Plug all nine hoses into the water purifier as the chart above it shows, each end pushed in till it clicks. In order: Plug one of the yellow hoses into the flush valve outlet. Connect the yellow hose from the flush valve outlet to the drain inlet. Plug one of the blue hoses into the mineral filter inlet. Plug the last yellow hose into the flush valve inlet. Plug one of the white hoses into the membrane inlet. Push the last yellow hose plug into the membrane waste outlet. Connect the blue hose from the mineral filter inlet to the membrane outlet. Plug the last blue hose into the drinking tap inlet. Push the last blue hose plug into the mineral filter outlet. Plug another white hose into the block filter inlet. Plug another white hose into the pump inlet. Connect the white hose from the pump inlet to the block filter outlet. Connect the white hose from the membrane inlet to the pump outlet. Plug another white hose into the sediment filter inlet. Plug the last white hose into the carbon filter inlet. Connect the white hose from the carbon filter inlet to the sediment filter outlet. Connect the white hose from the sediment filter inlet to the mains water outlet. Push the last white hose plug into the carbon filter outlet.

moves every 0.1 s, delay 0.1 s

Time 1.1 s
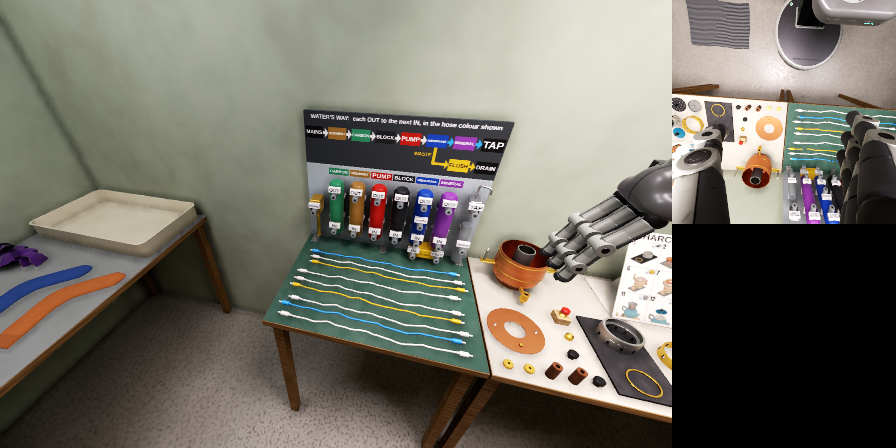C535 R613576328500600500403500523152t500408676i530590678m500590678r470590678e559531249 E513535

hold
R500498500
R500494500e500494500
R500488500e501486499
R500481499e500480499
R500477500e499479501
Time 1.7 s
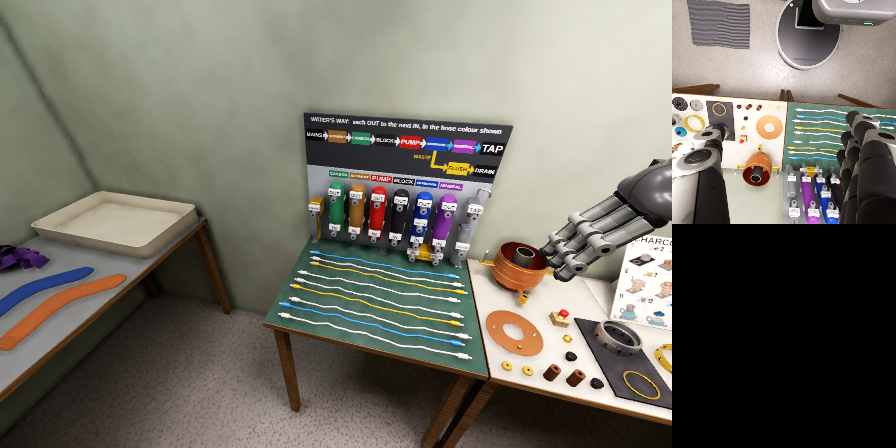C535 R613576328500600500403500523152t500408676i530590678m500590678r470590678e559532249 E513535

R500474500e498479504
R500475500e497479504
R500478500e499479501
R500480500e500479500
R500480500e500479500
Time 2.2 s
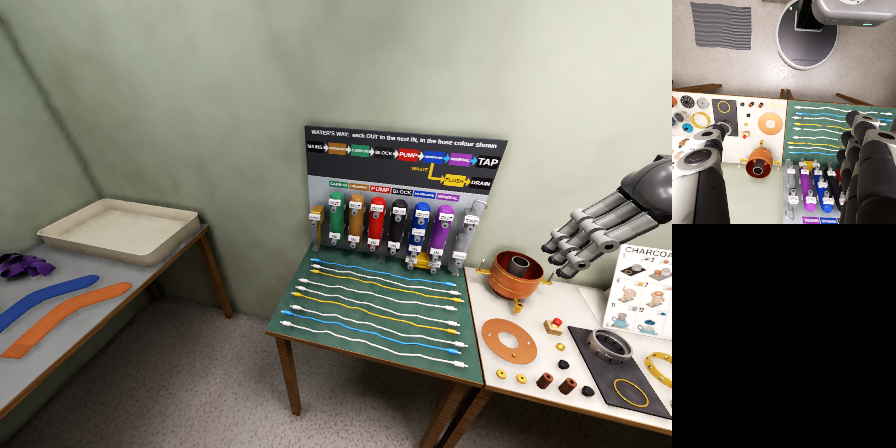C535 R613574328500600500403500523152t500408676i530590678m500590678r470590678e559532250 E513535

R500480500e500479500
R500480500e501479500
R500479500e500479500
R500479500e500479500
R500480500e500479500
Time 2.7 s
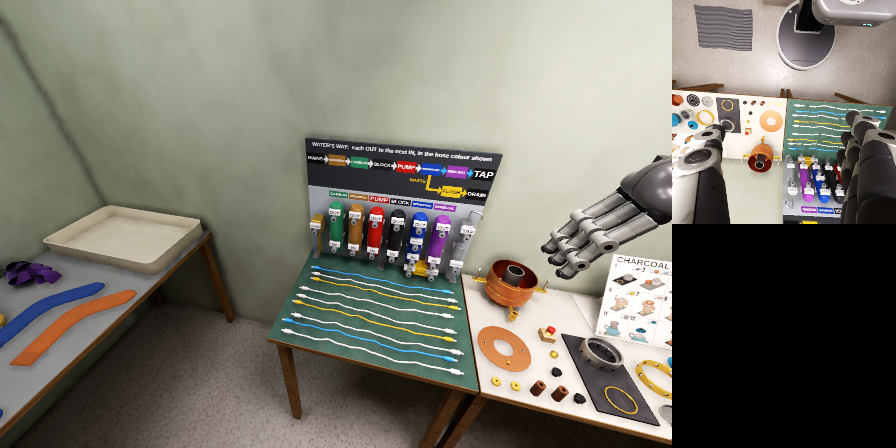C535 R613574328500600500403500523152t500408676i530590678m500590678r470590678e559532250 E513535

R500480500e500480500
R500480500e501480500
R500483500e502480498
R500489500e503482496
R500495500e502491497
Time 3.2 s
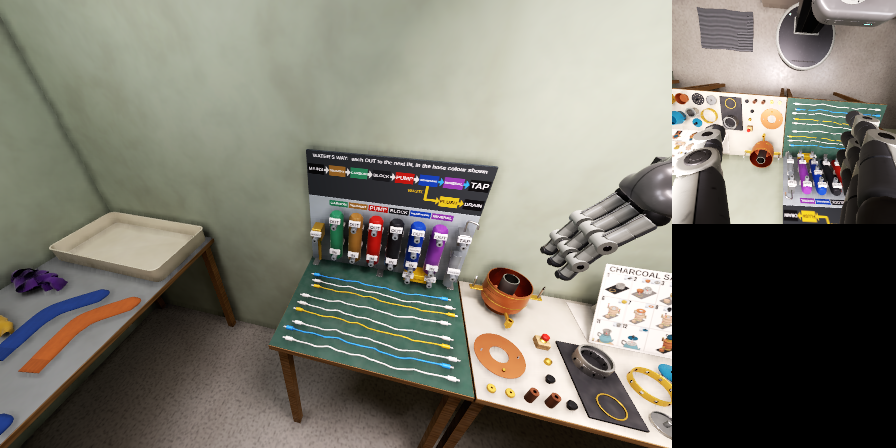C535 R613576328500600500403500523152t500408676i530590678m500590678r470590678e559532249 E513535

Re501498499
hold
hold
R500499500 B500500501
B500500508
B501500518
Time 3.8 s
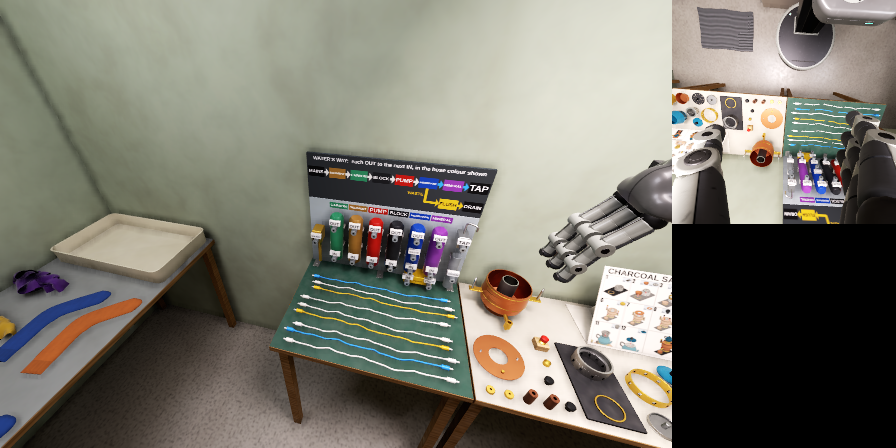C535 R613576328500600500403500523152t500408676i530590678m500590678r470590678e559531248 E513535

B501500528
B501500538
B501500547
R499500500 B502500555
R499500501 B503500562
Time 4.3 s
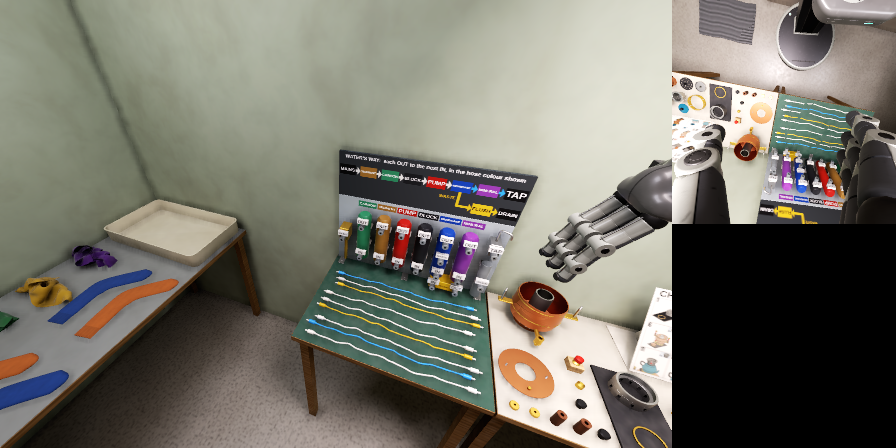C535 R613576328500600500403500523152t500408676i530590678m500590678r470590678e560531248 E513535

B503500568
B502500572
B502500576
B503500578
B503500579
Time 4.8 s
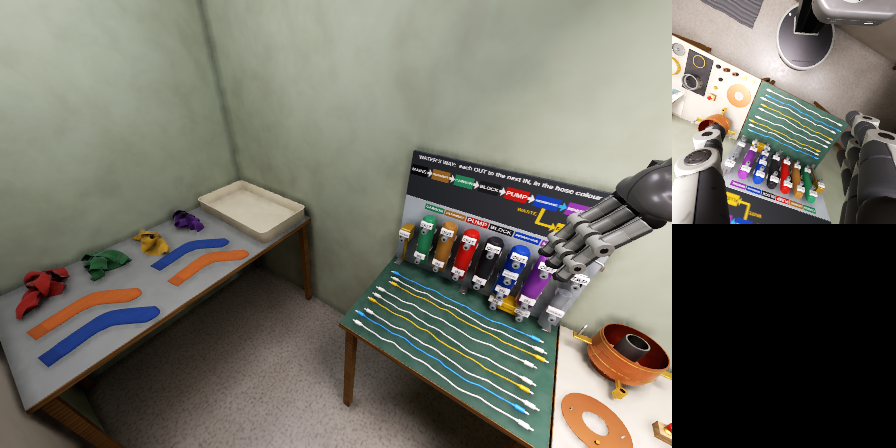C535 R613576328500600500403500523152t500408676i530590678m500590678r470590678e560531248 E513535

R500500501 B503500578
B503500576
B502500573
B502500569
B502500562
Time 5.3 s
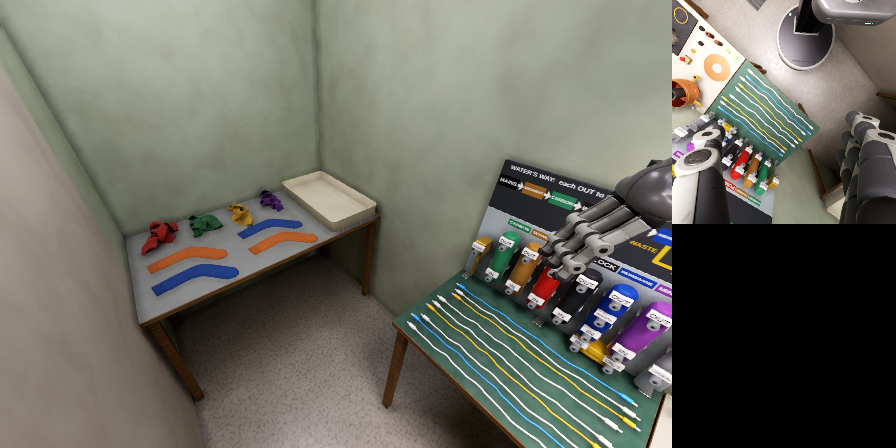C535 R613576328500600500403500523152t500408676i530590678m500590678r470590678e559531248 E513535

B502500555
B502500547
B502500538
R501500499 B501500528
B500500519
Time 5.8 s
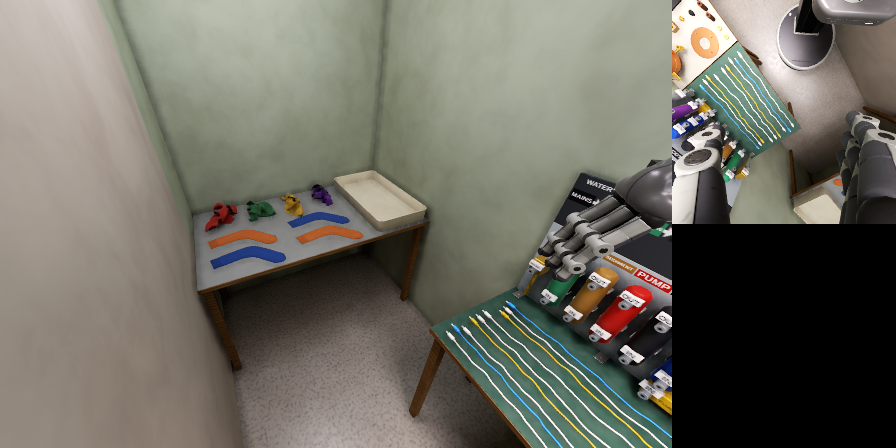C535 R613576328500600500403500523152t500408676i530590678m500590678r470590678e559531249 E513535

hold
R501499499 B503500496
B509500483
B517500470
B523499458
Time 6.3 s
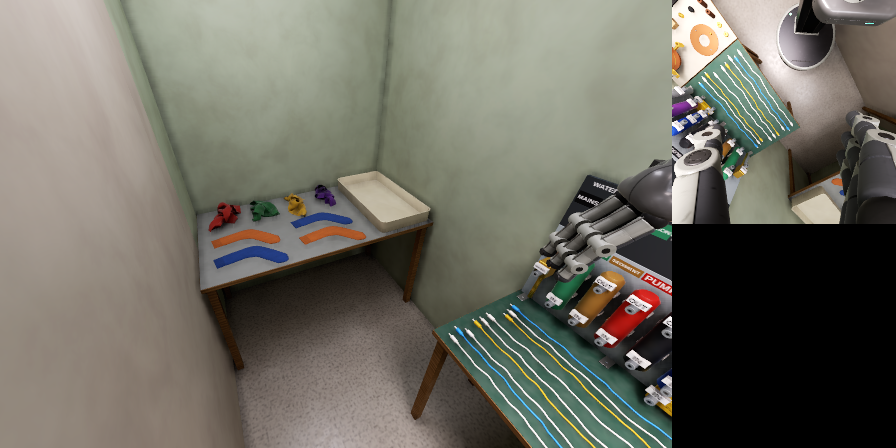C535 R613576328500600500403500523152t500408676i530590678m500590678r470590678e559531248 E513535

R501501501 B529499447
B534498440
B538498432
B540497428
R501500500 B541497426
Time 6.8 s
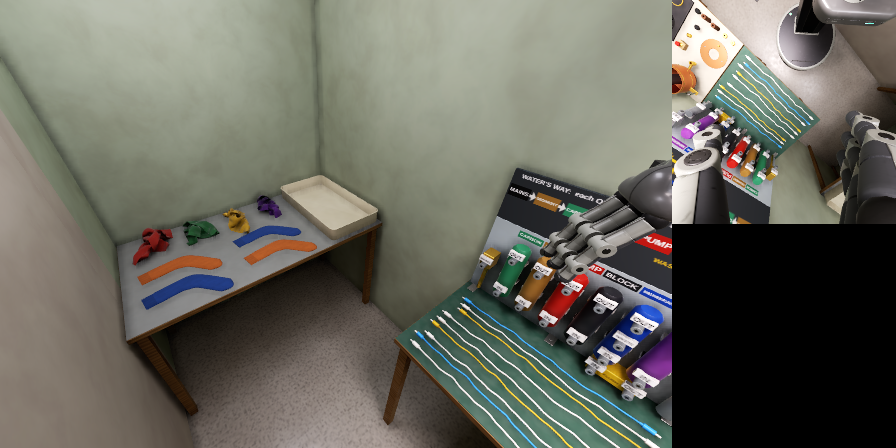C535 R613576328500600500403500523152t500408676i530590678m500590678r470590678e559531247 E513535

B540497428
B538497431
B535498436
B531498445
B526499454
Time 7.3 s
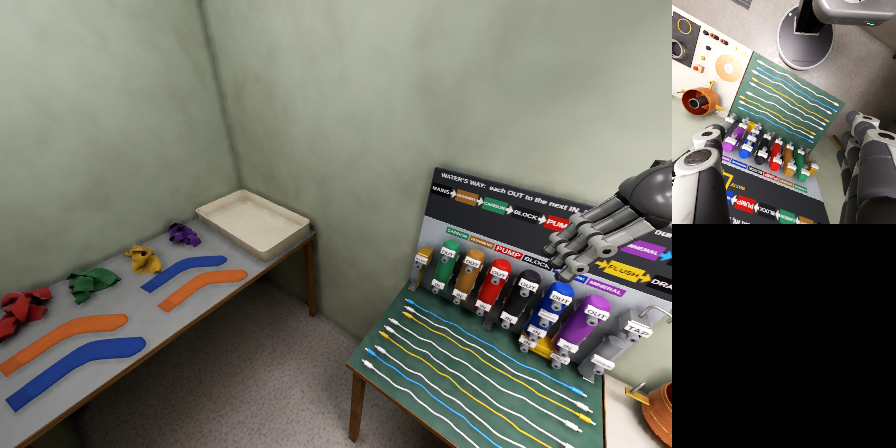C535 R614576328500600500403500523152t500408676i530590678m500590678r470590678e559531247 E513535

B520499465
B513499477
B505499489
R498499499
hold
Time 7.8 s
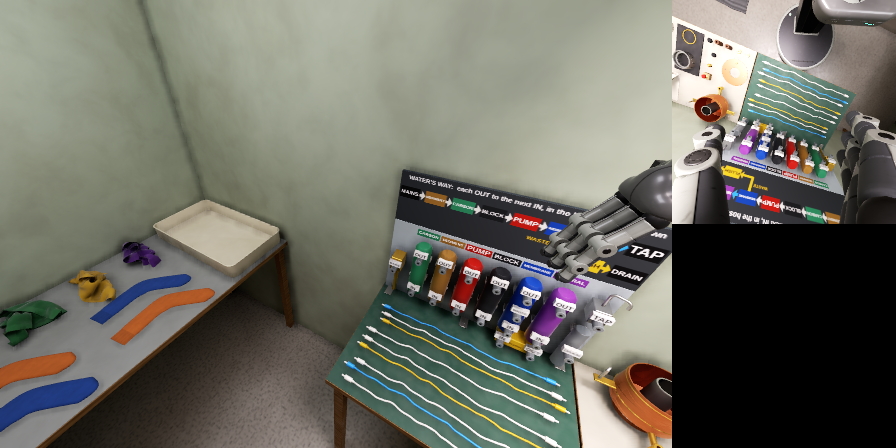C535 R613576328500600500403500523152t500408676i530590678m500590678r470590678e559531248 E513535

hold
hold
hold
hold
hold
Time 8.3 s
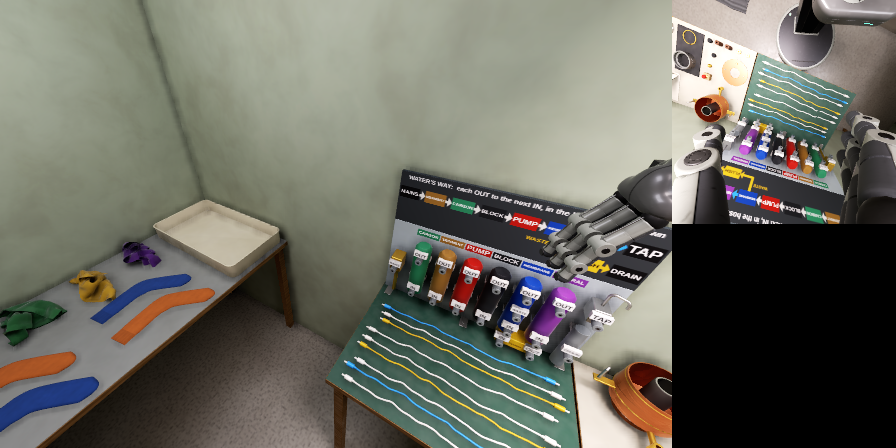C535 R613576328500600500403500523152t500408676i530590678m500590678r470590678e559531249 E513535

hold
B500500500 E493504
E472518
E444535
E425547
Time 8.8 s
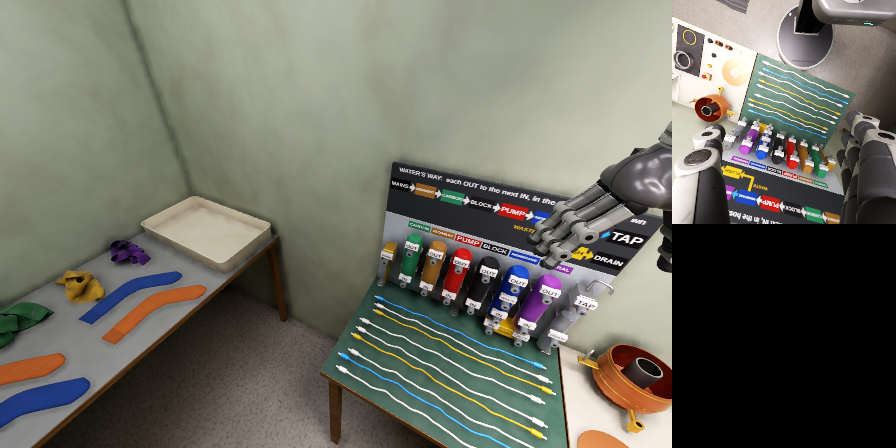C537 R607575335500600500401500517152t500408676i530590678m500590678r470590678e558530253 E509537

E426546
E448532
hold
hold
hold
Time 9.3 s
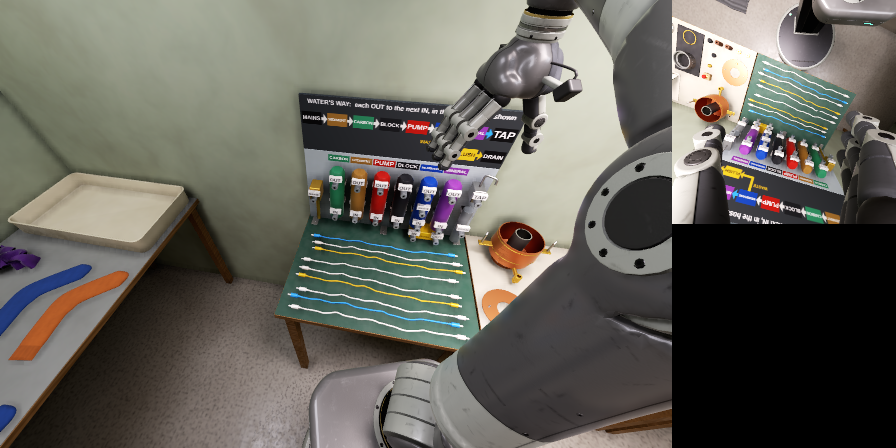C548 R570571364500600500401500487152t500408676i530590678m500590678r470590678e548526270 E492548

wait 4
Ri500505498r500505498
Ri500516492r500516492
Ri500522488r500522488
Ri500522486r500522486
Ri500516489r500516489
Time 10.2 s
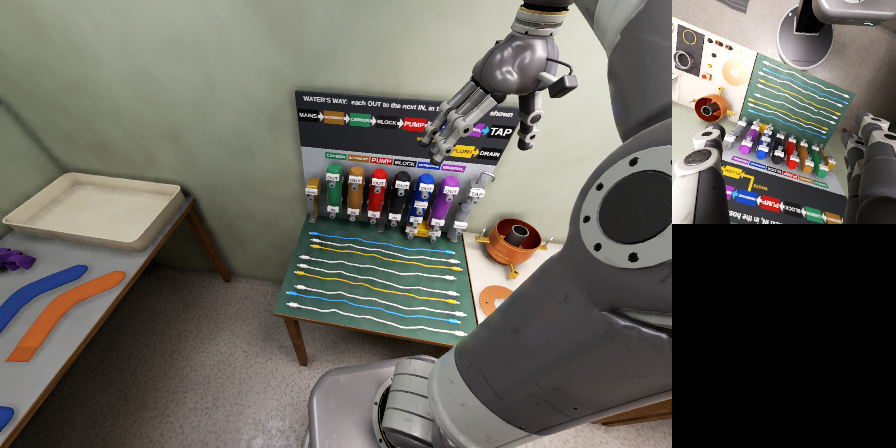C548 R570571364500600500401500486152t500408676i530604672m500590678r470604672e548526271 E492548

Ri500512491r500512491
Ri500508494r500508494
Ri500505496r500505496
R499501500t500503500m500497500
R495510502500501499500t500512500i500501499m500489500r500501499
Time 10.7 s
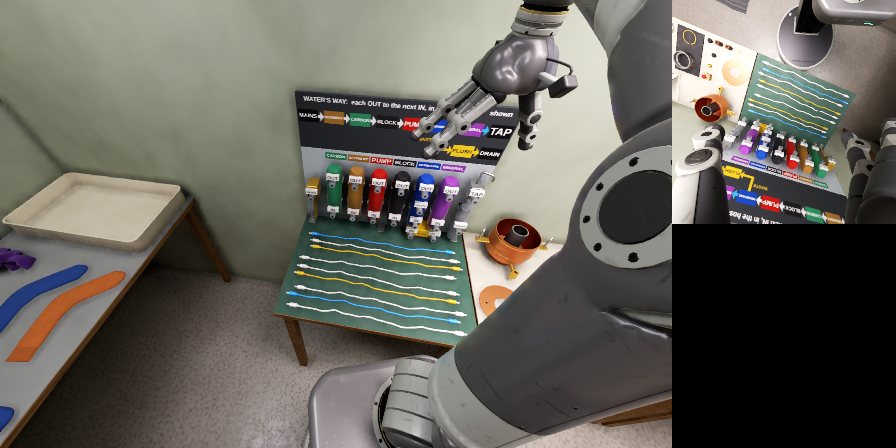C548 R570571364500600500401500486152t500407676i530624658m500590678r470624658e548526271 E492548

R489522504501501497500m500489500
R483533507501501497500t500510499m500490499e502500493
R479540508501502497500t500508499m500490499e497499496
R477544509502502497500t500507500m500489500e498500498
R477545510503502498500t500507500m500488500e499500499
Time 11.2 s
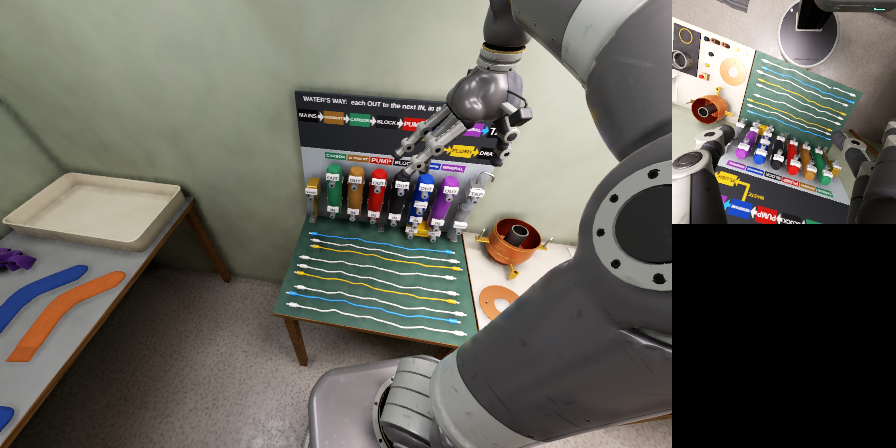C548 R563585367504600501401504488129t500422676i530624657m500574678r470624657e548526269 E492548

R478544509503502499500t500507500m500488500e497500502
R478544509503502500500t500507500m500488500
R477545509503502500500t500508500m500488500
R477544509503502501500t500508500m500488500
R477544509503502501500t500509499m500488496
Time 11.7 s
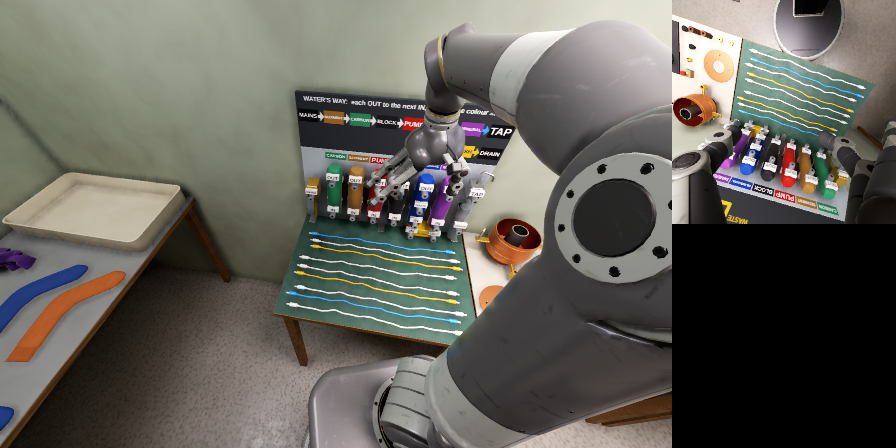C548 R550610372507600504401507493101t500431676i530625657m500556678r470625657e543526271 E492548

R478544509503502502500t500509500m500488491
R478544509504502502500t500510500m500487484
R478544509504502503500t500510500m500488486
R478544509504502504500t500510500m500489492e466506520
R478544509504502504500t500511494m500490497
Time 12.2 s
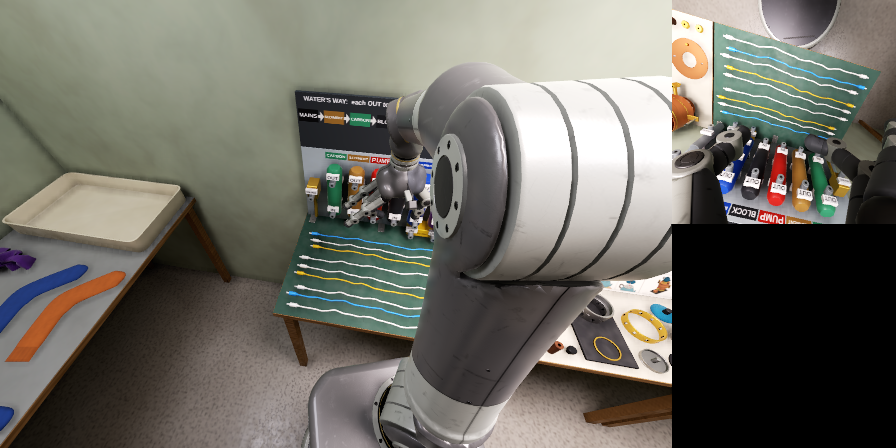C548 R538634377505600508400505497067t500444676i530625657m500535663r470625657e526527281 E492548

R477544509504502504500t500512489m500494499
R478544509504502505500t500512485m500494500
R479544510504502506500t500513487m500496500
R479543509504502507500t500510492
R483533507504502506500t500507496e490510520
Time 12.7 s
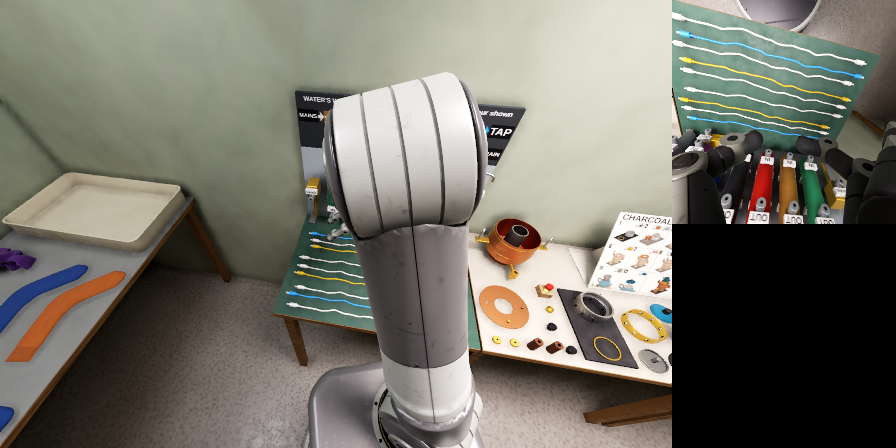C548 R525659382497599514400497502037t500464662i530625657m500524660r470625657e511532294 E492548

R490521504503501504500t500505499
R494511502502500503500t500504501
R498505502t500504500m500498499
R499502501t500506499i500496503m500493497r500496503
Rt500501500i500501500m500499500r500501500
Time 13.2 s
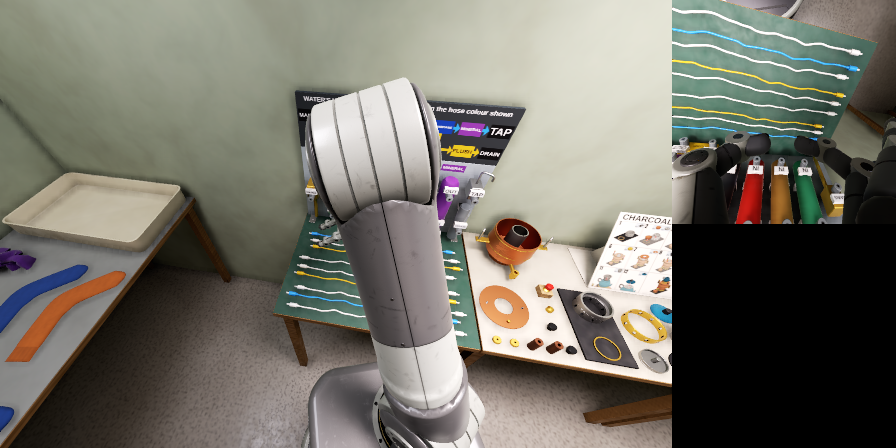C548 R520670384491598517401490504027t500472658i530625657m500522660r470625657e508536301 E492548

Rt500504499i500497502m500495498r500497502
R500500500t500501501i500502498m500504502r500502498
hold
hold
hold
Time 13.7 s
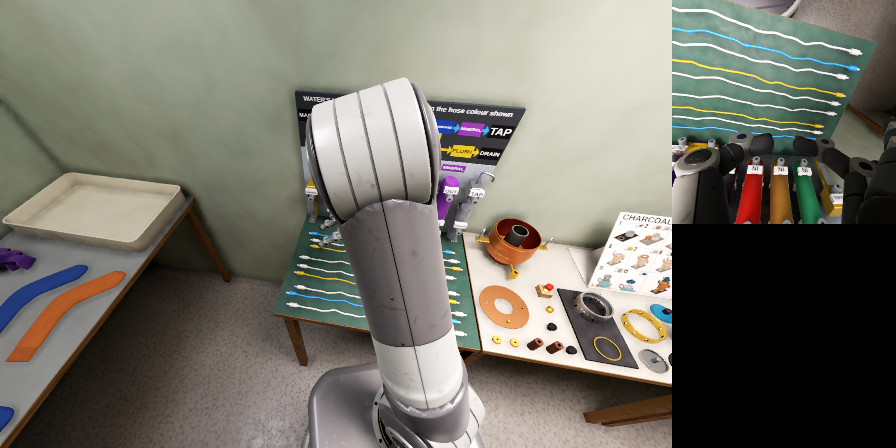C548 R519670384491598518401490504023t500476658i530624657m500522660r470624657e508536301 E492548

Re505498500
Re511497500
Re513497500
Re512497500
hold
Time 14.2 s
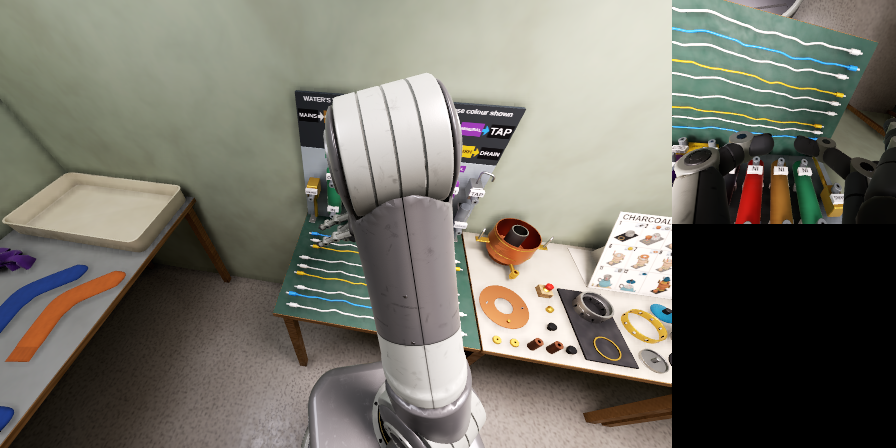C548 R519670384491598518401490504024t500476658i530624657m500523660r470624657e512535301 E492548

hold
hold
R496504504500496500500
R492509508500490500500
R489514513500486500500
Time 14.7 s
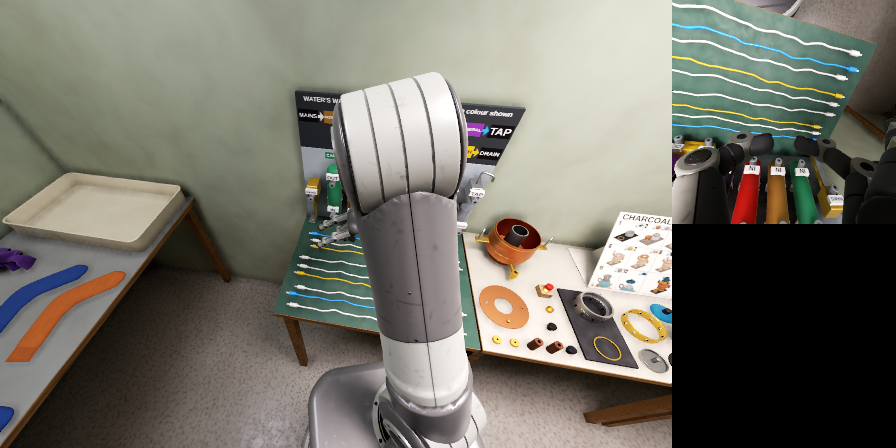C548 R518672385490598517401490499024t500476658i530624657m500523660r470624657e513535303 E492548

R486515515501483500500
R485516515501482500500
R485516515501482500500
R485517515501482500500
R485516515501481500500
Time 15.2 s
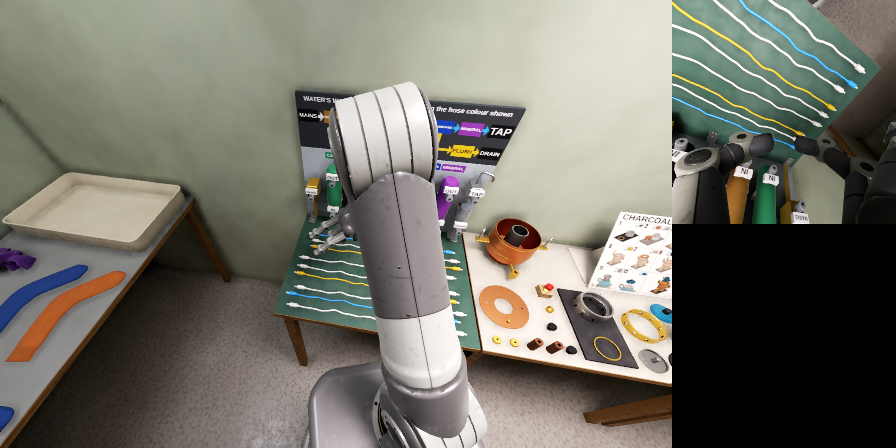C548 R511679392486598514405491470024t500476658i530624657m500523660r470624657e512541314 E492548

R485516515501481500500
R485516516501482500500
R485517516501482500500
R485516515501482500500e508516522
R485516515500482500500e515516522
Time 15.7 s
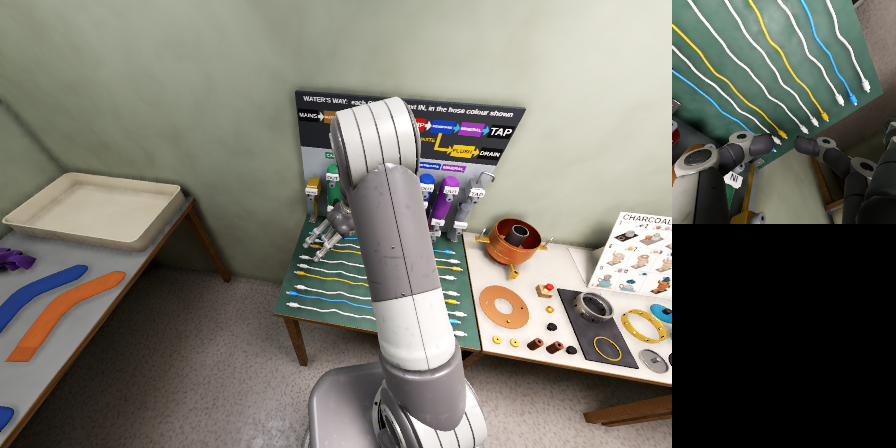C548 R502690401482598509424492436024t500476658i530624657m500523660r470624657e512550326 E492548

R486516515501482500500e517517523
R485517515501482500500e517518522
R484516515501482501500e516520522
R485516516501482501500e516522522
R486516516501482500500e516523521
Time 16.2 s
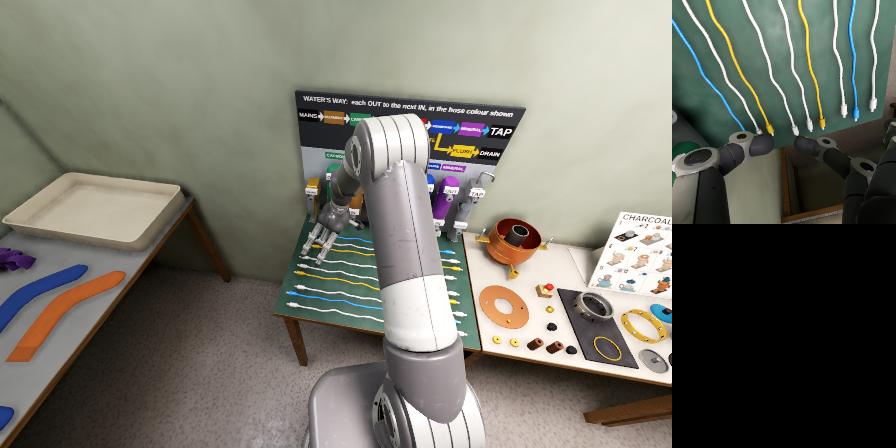C548 R493699410480598503451492413024t500476658i530624657m500523660r470624657e520560339 E492548

R486516515501482500500e515526521
R485517515501482501500e514528520
R485517515501483501500e512529519
R485516516501483500500e511531518
R485515515501483500500e513534518
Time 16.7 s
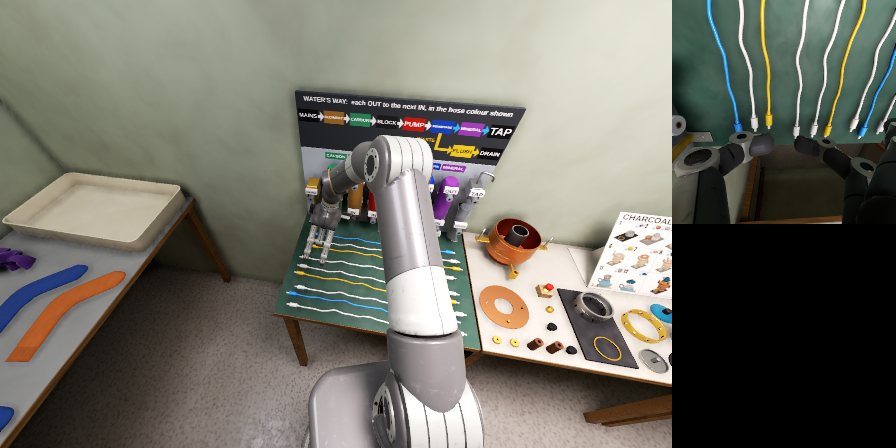C548 R485708418480598497484493402024t500476658i530624657m500523660r470624657e527575350 E492548

R486515513501483501500e520538518
R490512511501487501500e521534514
R494508508501492500500e517526509
R496504505501496500500e511517505
R498502503500498500500e507510502
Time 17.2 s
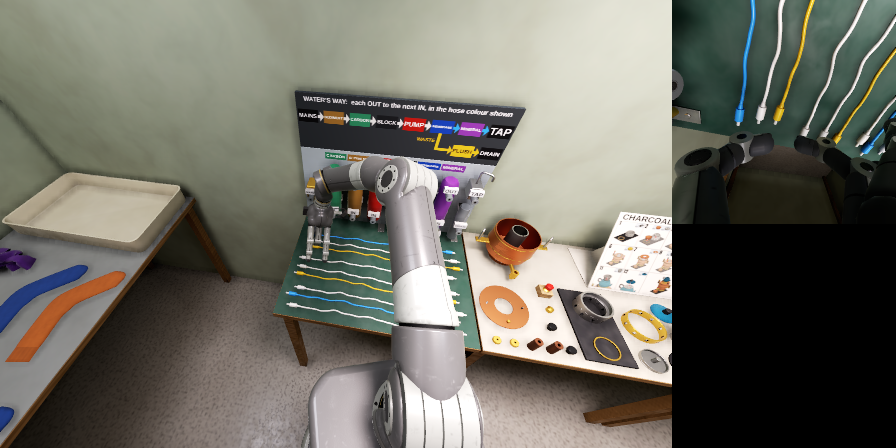C548 R479715424481598493508494401024t500476658i530624657m500523660r470624657e536593358 E492548

R499501501e505507502
R500501500500499500500e505503500
hold
hold
R506513498500501500500
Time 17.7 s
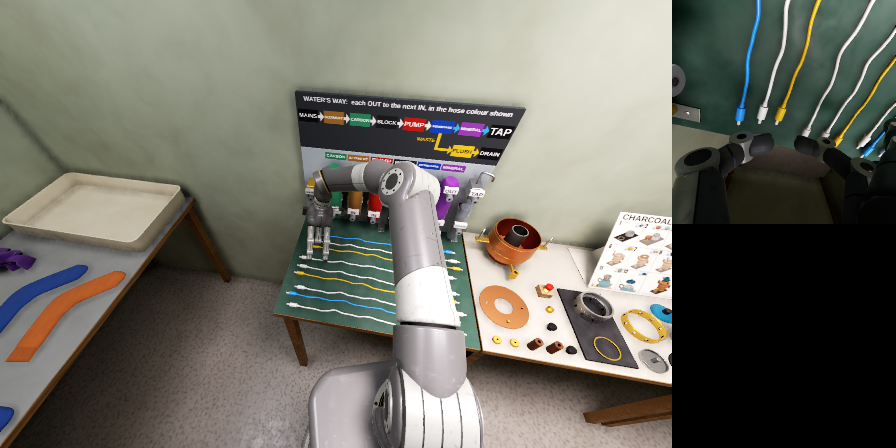C548 R479715425482598492510494401024t500476658i530624657m500523660r470624657e539597359 E492548

R512527496
R514533495
R512531496
R507524498
R501515500
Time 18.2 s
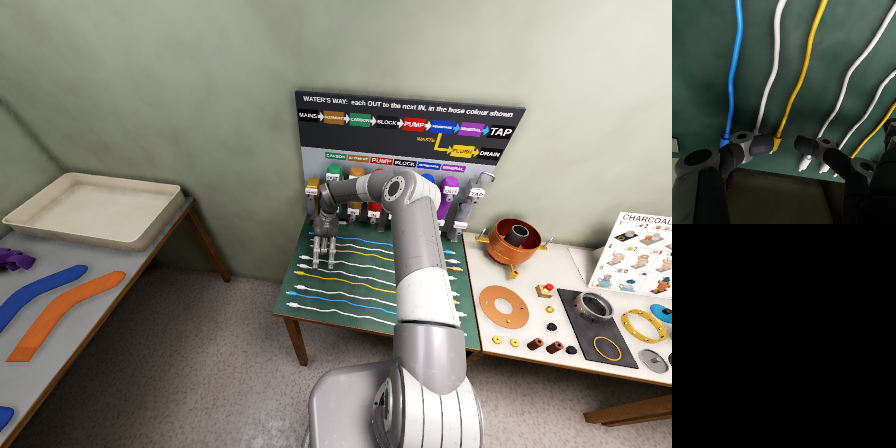C548 R484729423482598492509494401024t500476658i530624657m500523660r470624657e541603361 E492548

R495508501
R490505501
R489507501500500500500t500499500
R491510501
R495510499t500498501
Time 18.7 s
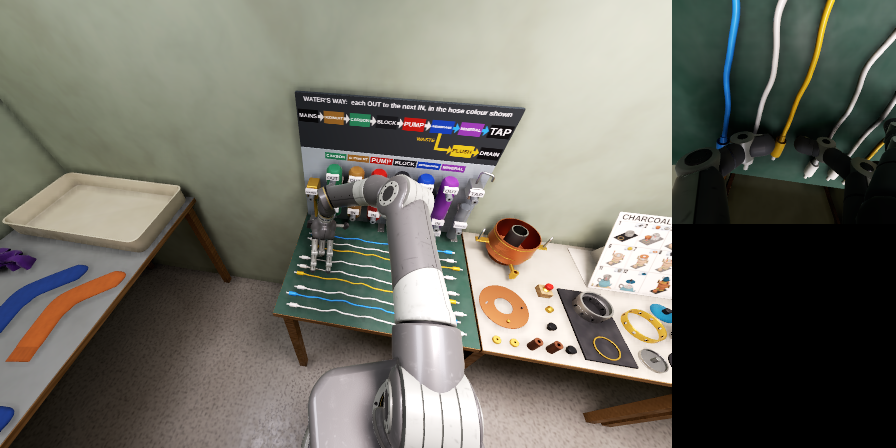C548 R481733424481598494509495401022t500477657i530624657m500523660r470624657e539607362 E492548

R497508498499500500500t500497502
Rt500496503
hold
Rt500496503
Ri500499501
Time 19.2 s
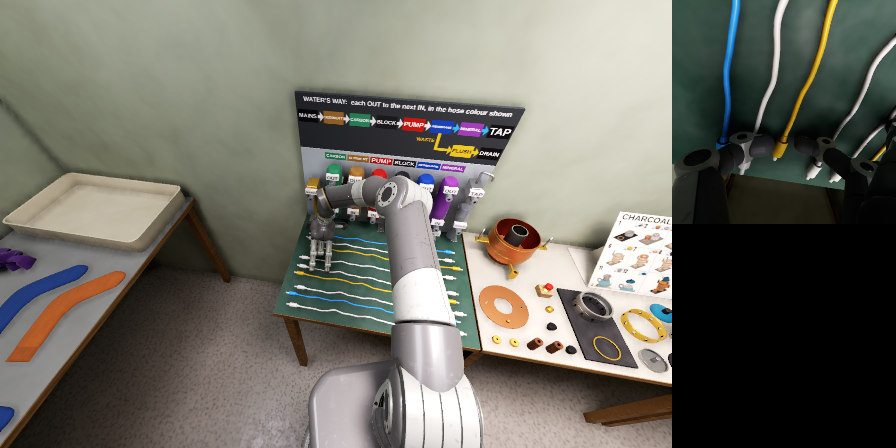C548 R480734425481598494509496400023t500477656i530625656m500523660r470624657e538608362 E492548

hold
Rt500496504i500499502
Rt500495504
hold
Ri500498502
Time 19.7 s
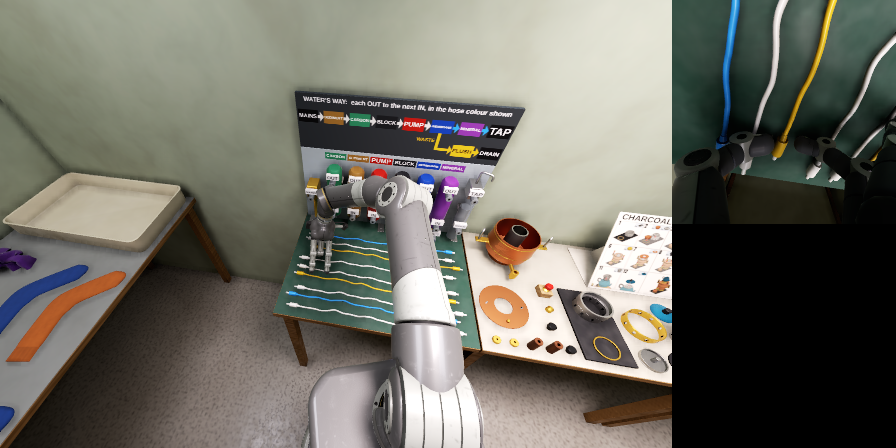C548 R480733425481598494509496400023t500476657i530625656m500523660r470624657e538608362 E492548

hold
Rt500504502i500499501m500495500
Rt500505501
Rm500494499
Rt500504500i500499501m500494500
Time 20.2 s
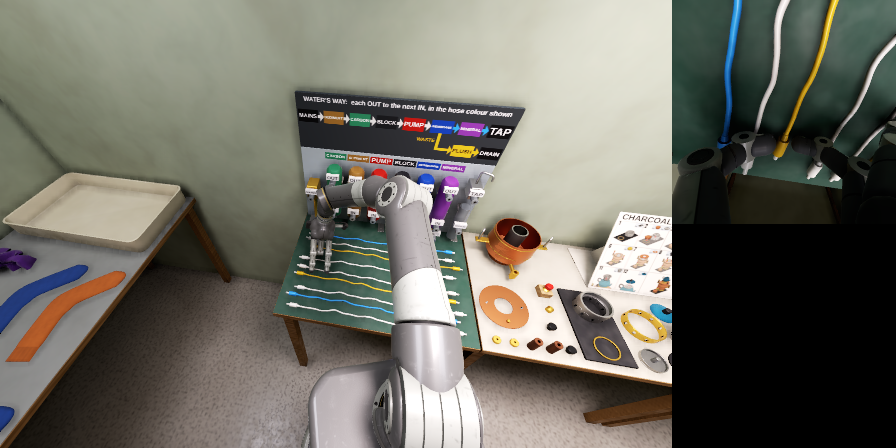C548 R480733425481598495509496400016t500479658i530626656m500519660r470624657e538608362 E492548

Rt500498500m500495500
Rt500498500m500495500
Rt500507497i500497503m500490494r500499502
Rt500515493i500494505m500479486r500496504
Rt500522488i500490508m500471478r500493506
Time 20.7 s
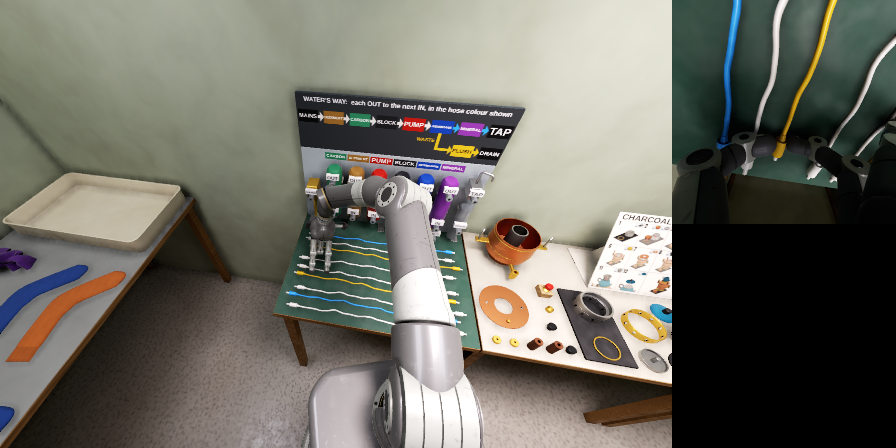C548 R480734425481598494509496400009t500480657i530626656m500512659r470624657e538608362 E492548

Ri500491507m500472480r500493506
R499504497i500493506r500492506
R499501498t500521489i500493506r500492506
R499496498t500521488i500492506r500492506
R499489498i500492506m500471480r500492505
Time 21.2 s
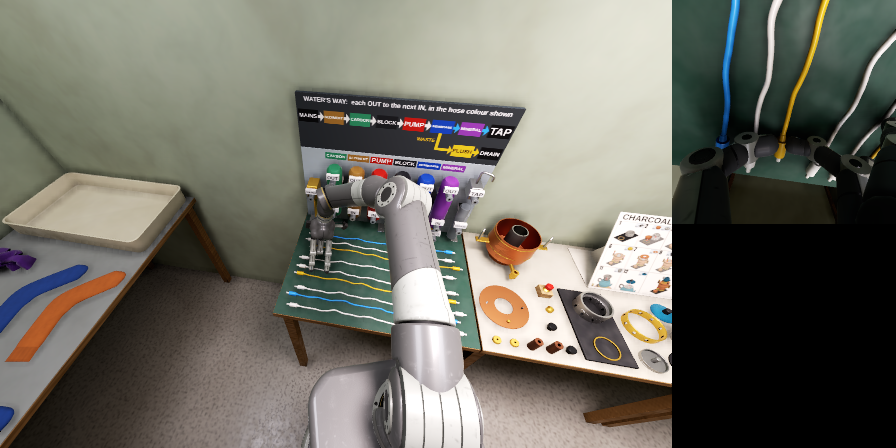C548 R480733424481598493509495401006t500482657i530622659m500511659r470613667e538608362 E492548

R500485499t500520488i500492506m500471480r500492505
R500486500t500517490i500492505m500475484r500492505
R500491501t500513493i500492505m500480489r500492505
R500497500t500510495i500492505m500485492r500492504
Ri500492505r500497501
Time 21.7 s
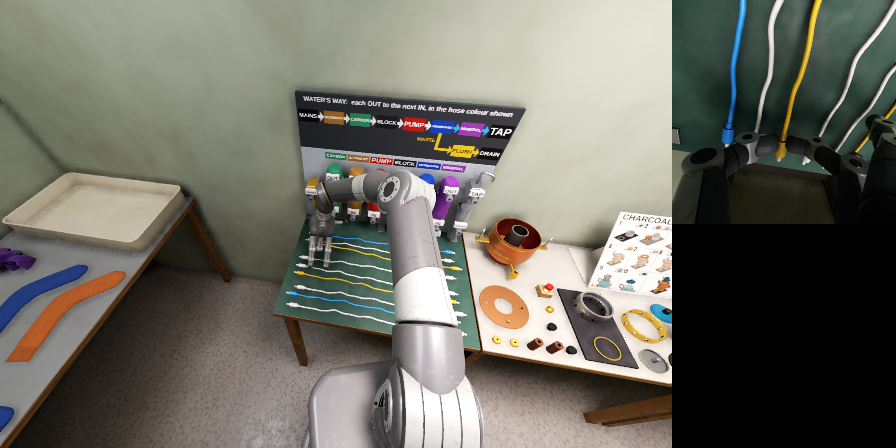C548 R480727424481598493509495401006t500482658i530609668m500512659r470601674e539604361 E492548

Ri500492505r500499500
Ri500492504r500499500
Ri500514491r500514492
Ri500518488r500519488
Ri500518488r500518488
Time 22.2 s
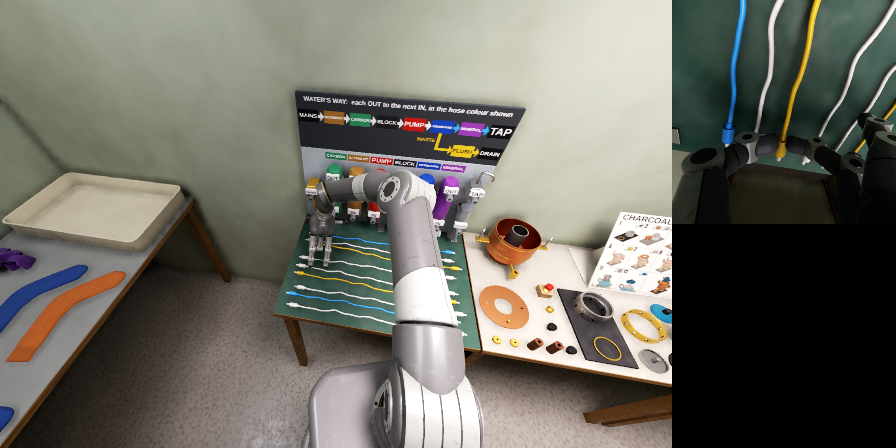C548 R480727424481598493509495401007t500482658i530608669m500512660r470605672e539604361 E492548

Ri500512491r500517487
Ri500508493r500512490
Ri500506495
hold
Rr500504496
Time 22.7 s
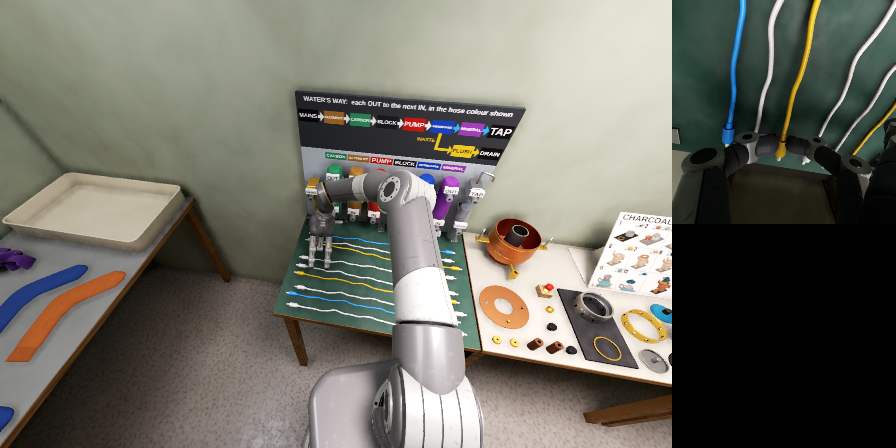C548 R480727424481598493509495401007t500482658i530625656m500512660r470623659e539604361 E492548

hold
hold
R497486500499500499500
R494471501498500498500
R491458501498501497500
R490452499497503497500
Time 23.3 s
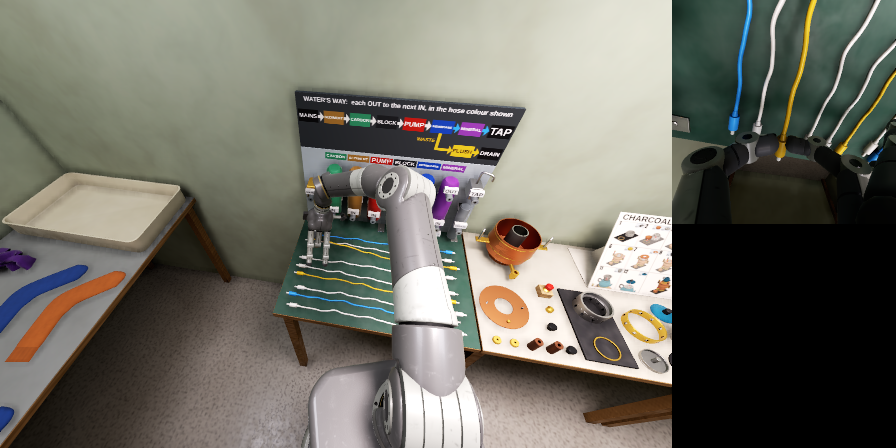C548 R479719424483598491508493401007t500482658i530626655m500512660r470624657e537600360 E492548

R490449494497507498500
R491450489498512498500
R493453486499516498500
R494457484499518499500
R495461483499518500500
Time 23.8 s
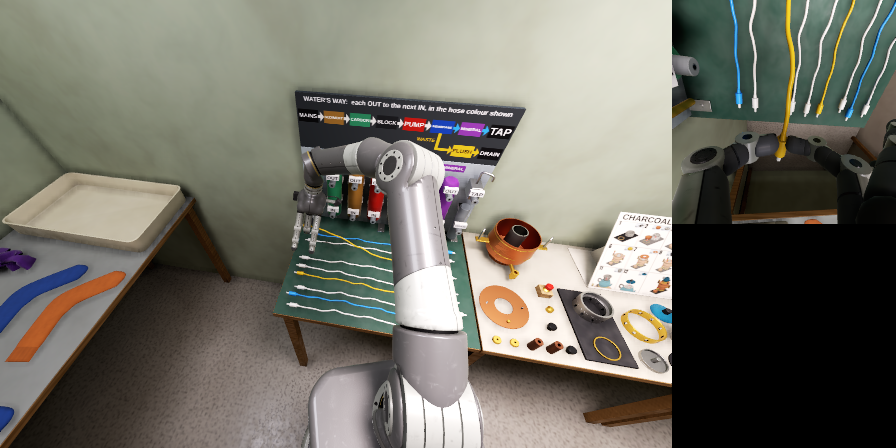C548 R474692419485599492487490401006t500482658i530626655m500512660r470624657e535581354 E492548

R495463483499518500500
R495464483500518500500
R495464483500518500500
R495464483499518500500
R495464483499518500500
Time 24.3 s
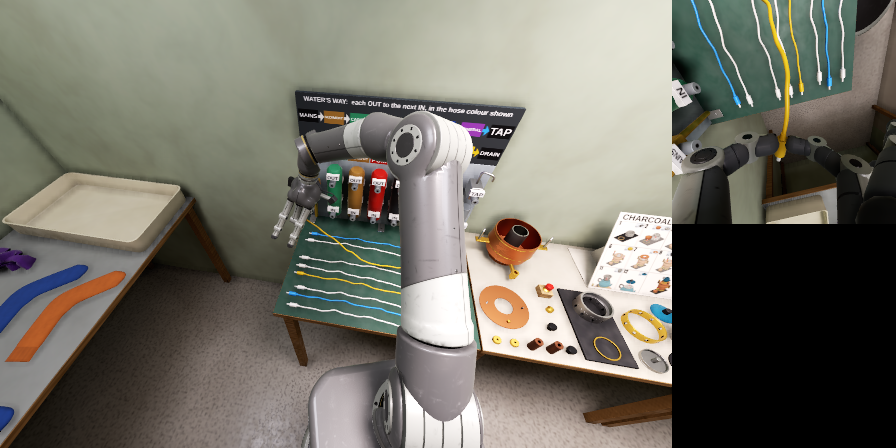C548 R471674411483598498457490410006t500482658i530626655m500512660r470624657e536561341 E492548

R495464483499517500500
R495463483499517500500
R496461484500518500500
R498459485500518500500
R503455489499516500500
